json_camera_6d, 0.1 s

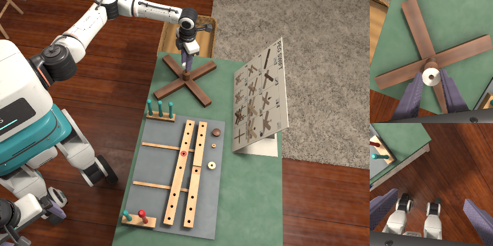R -391 286 795, -2 47 88, -78 55 -31, 128. L 7 -260 1322, -2 47 88, 40 81 -42, 34. Base. Camera 1172, 2 -47 -88
{"right": {"position": [-0.391, 0.286, 0.795], "rotation": [0.630, 0.691, -0.354, -0.777, 0.547, -0.313], "gripper": 0.128}, "left": {"position": [0.007, -0.260, 1.322], "rotation": [0.915, -0.345, 0.209, 0.402, 0.812, -0.424], "gripper": 0.034}, "base": [0.000, 0.000, 0.000]}

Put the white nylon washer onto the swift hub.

{"right": {"position": [-0.391, 0.286, 0.795], "rotation": [0.630, 0.691, -0.354, -0.776, 0.547, -0.313], "gripper": 0.128}, "left": {"position": [0.007, -0.258, 1.327], "rotation": [0.915, -0.345, 0.209, 0.403, 0.811, -0.424], "gripper": 0.000}, "base": [0.000, 0.000, 0.000]}
